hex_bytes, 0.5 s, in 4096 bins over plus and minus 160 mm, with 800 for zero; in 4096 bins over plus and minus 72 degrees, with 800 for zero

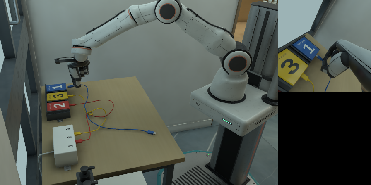R -299 733 1242, 4 100 -4, -40 5 91, 0, tips 25 61 155, 26 78 158, 9 64 89, -14 61 79, -31 59 72. Base. Camera 773, 2 52 85, 100 -4 0

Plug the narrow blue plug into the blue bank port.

8438028017E97E5810FFF80080C7F47FD7F7804800800800800800800800800800800800800
